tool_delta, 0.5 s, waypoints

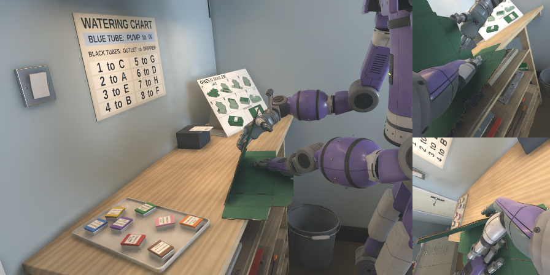R 129 319 973, -15 14 -98, -89 42 19, 96, tips 15 -12 123, 21 103 125, 4 106 125, -12 107 122. L 190 464 891, -9 94 32, 53 32 -78, 29, tips 55 -104 74, 27 -142 98, 4 -155 101, -18 -146 96. Base. Camera 1241, -3 30 95, 99 11 0

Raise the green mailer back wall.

R461481507502499469500t500500500i500503499m500500500r500491502 L499513514488502499486t499500500i501502502m500516515r498517516 B501501499
